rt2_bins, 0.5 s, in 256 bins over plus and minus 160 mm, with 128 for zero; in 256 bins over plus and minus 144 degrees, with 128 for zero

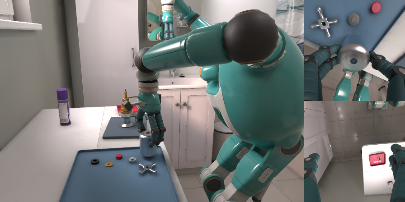R 275 -343 329, 0 0 -100, 0 100 0, 126, tips 0 -75 146, 12 74 147, -12 74 147. L 422 263 66, 0 -1 -100, 48 -87 1, 44, tips 0 31 145, 12 -31 147, -12 -30 147. Base. Camera 469 931 374, -8 -96 -28, -100 9 0

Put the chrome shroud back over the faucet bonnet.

0 128 128 128 128 128 128 0 128 128 128 128 128 128 128 128 128 133 107 198 128 128 112 195 128 128 128 128 128 128 128 128 128 128 128 128
